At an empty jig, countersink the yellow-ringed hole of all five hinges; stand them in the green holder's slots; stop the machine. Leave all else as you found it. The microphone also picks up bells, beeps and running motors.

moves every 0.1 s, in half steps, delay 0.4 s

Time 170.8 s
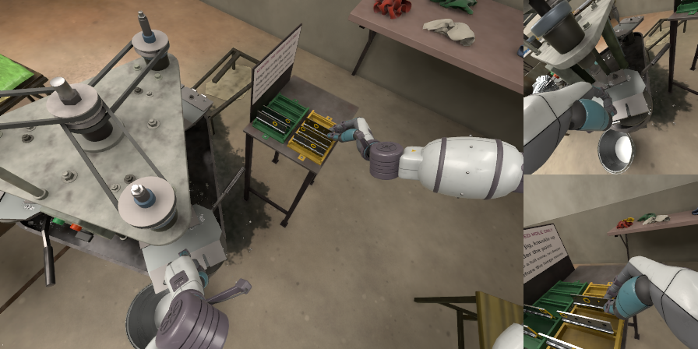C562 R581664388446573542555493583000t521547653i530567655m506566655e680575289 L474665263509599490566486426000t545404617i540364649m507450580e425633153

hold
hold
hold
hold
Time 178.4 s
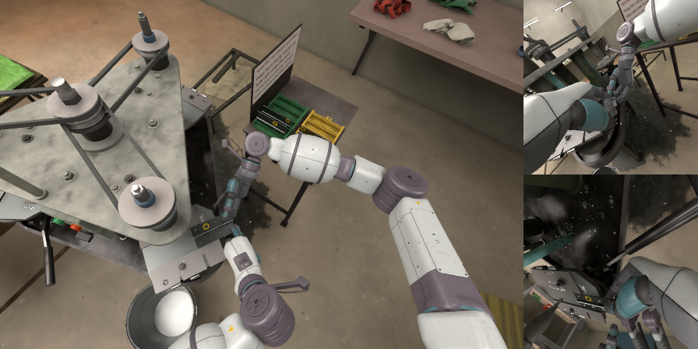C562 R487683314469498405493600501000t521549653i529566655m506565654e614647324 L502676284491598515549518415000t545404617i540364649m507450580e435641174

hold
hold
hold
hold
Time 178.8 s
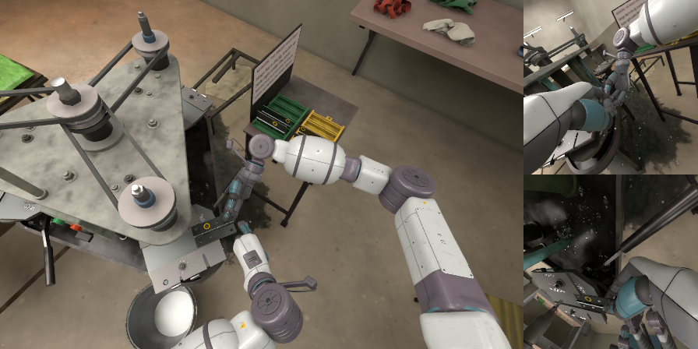C562 R488683313464499407493600501000t521549653i529566655m506565654e618646324 L505677286490598518548521414000t545404617i540364649m507450580e437642176

hold
hold
hold
R500500500
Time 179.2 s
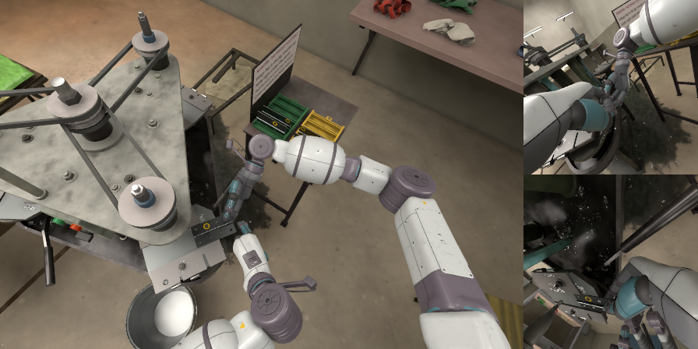C562 R488683313464499407493600501000t521549653i529566655m506565654e618646324 L505677286490598518548520414000t545404617i540364649m507450580e437642176

hold
hold
hold
Rt501516495i500489496m500496499 L497504506
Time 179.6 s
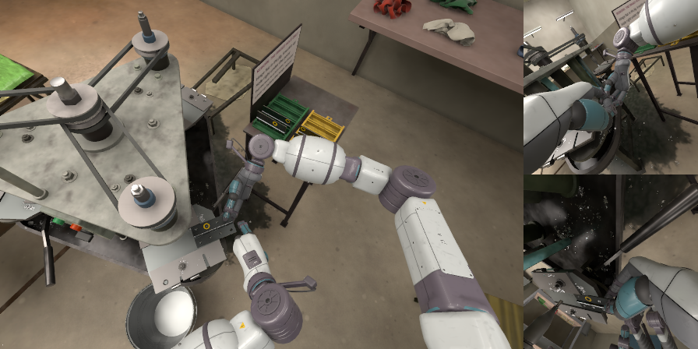C562 R488683313464499407493600501000t521549653i529566655m506565654e618646324 L505677286490598518548520414000t545404617i540364649m507450580e437642176

Rt500506498i500496498m500499499 L496510510
Rt500499500i500501500m500500499 L496512513
Rm500501500 L496512513
Rt500499500 L493512513501502501500
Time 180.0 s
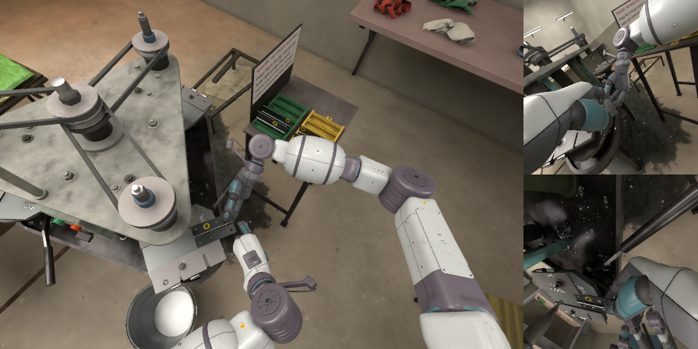C562 R488683313464499407493600501000t521549653i529566655m506565654e618646324 L505677286490598518548520414000t545404617i540364649m507450580e437642176

Rt500499500i500501500m500501500 L494514511
Rt500498500i500502500m500503500 L493512510
Rt500494500i500508500m500508500 L489510508
Ri500508499m500508500 L479506501e490496487
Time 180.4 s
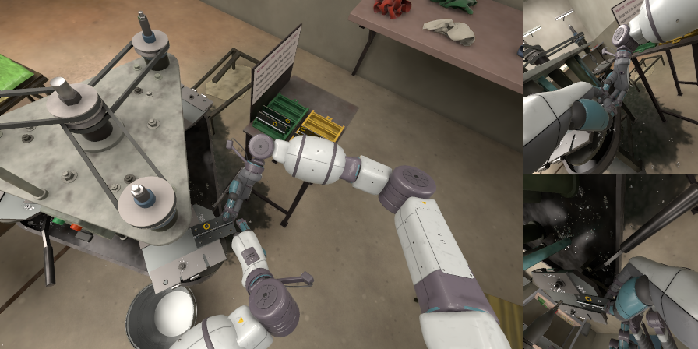C562 R488683313464498407493600501000t521547653i529568655m505567654e618646324 L504679289490598518547521414000t545404617i540364649m507450580e437644176

R500500503i500505500 L469504488e483494474
R508500520i501501500 L453500478e476492456
R518496538501500499500 L441500471e472494443
R518488552509500494500 L437500473e471492439
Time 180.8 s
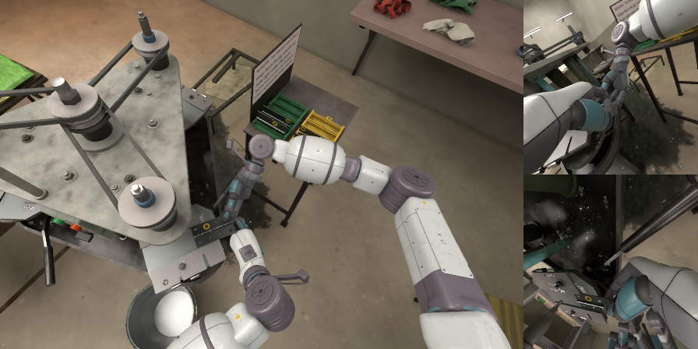C562 R488683313464498407493600501011t521542653i529574655m505573654e618646324 L501682290490598518547521414000t545404617i540364649m507450580e437644175

R511482554517500489500 L439502476e475492443
R498474544527500485500 L452500483e482492456
R488472528530500482500 L466500486e489494469
R481470518531500480500 L483500491
